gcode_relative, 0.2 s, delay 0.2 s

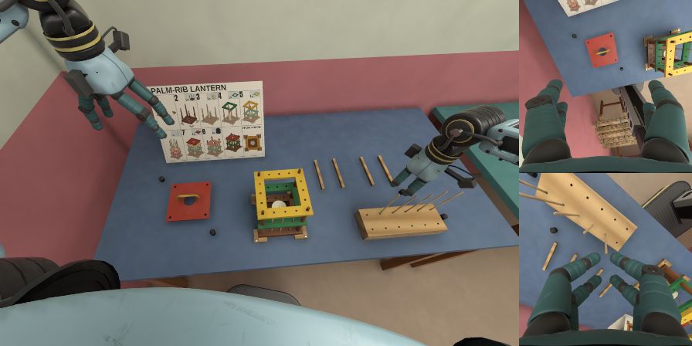R 476 -333 218, 0 1 -100, -77 64 1, 12, tips 19 -14 131, 19 14 131, -19 14 131, -19 -14 131. L 382 310 435, 0 0 -100, 0 -100 0, 112, tips 19 66 131, 19 -66 131, -19 -66 131, -19 66 131. Base. Camera 123 12 719, 54 10 -84, 17 -98 0

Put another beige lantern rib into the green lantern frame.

T1 G91 G1 X0.4 Y1.1 Z0.2 A0.0 B0.0 C0.0 S11.9
